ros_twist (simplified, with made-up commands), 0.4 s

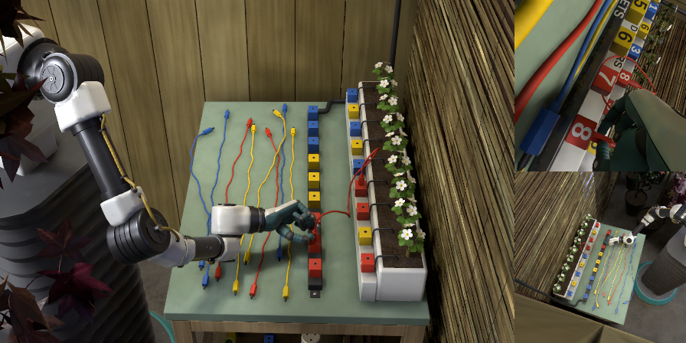R 260 -602 62, 0 -96 -26, 100 -1 1, 1, tips 12 35 106, 18 57 110, 7 45 63, -10 43 56, -22 42 51. Base. Camera -777 -1076 1242, 65 40 -65, 50 -87 -4

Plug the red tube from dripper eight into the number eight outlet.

twist: {linear: {x: 0.005, y: 0.047, z: 0.032}, angular: {x: 0.00, y: -0.02, z: 0.00}}
gripper: {position: 0.016}
thumb: {thumb_x: 0.004, thumb_y: -0.026, thumb_z: 0.001}
index: {index_x: -0.004, index_y: 0.033, index_z: -0.005}
middle: {middle_x: 0.000, middle_y: -0.003, middle_z: 0.015}
ring: {ring_x: 0.000, ring_y: -0.004, ring_z: 0.012}
little: {little_x: 0.002, little_y: -0.005, little_z: 0.013}
cmd_vel: {linear: {x: 0.000, y: 0.000}, angular: {z: 0.000}}
